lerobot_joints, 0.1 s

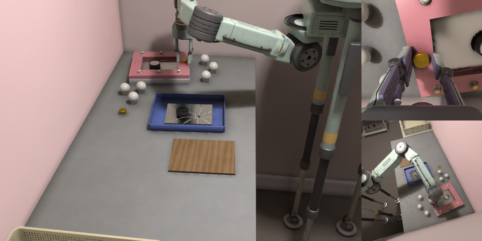R joints -27 112 93 106 -110 -81 -164, 655 -221 62, 0 0 -100, 100 -5 0, 34. Torso joints 581. Base. Camera 433 1373 860, 12 -81 -57, -99 -14 -2
{"j1.pos": -26.6, "j2.pos": 111.8, "j3.pos": 93.4, "j4.pos": 105.7, "j5.pos": -110.3, "j6.pos": -81.4, "j7.pos": -163.9, "grip.pos": 28, "t1.pos": 580.7, "forward.pos": 0.0, "left.pos": 0.0, "turn_left.pos": 0.0}

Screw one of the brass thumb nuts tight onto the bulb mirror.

{"j1.pos": -27.0, "j2.pos": 111.7, "j3.pos": 93.2, "j4.pos": 105.9, "j5.pos": -110.2, "j6.pos": -81.1, "j7.pos": -164.0, "grip.pos": 19, "t1.pos": 580.7, "forward.pos": -0.1, "left.pos": 0.0, "turn_left.pos": 0.0}
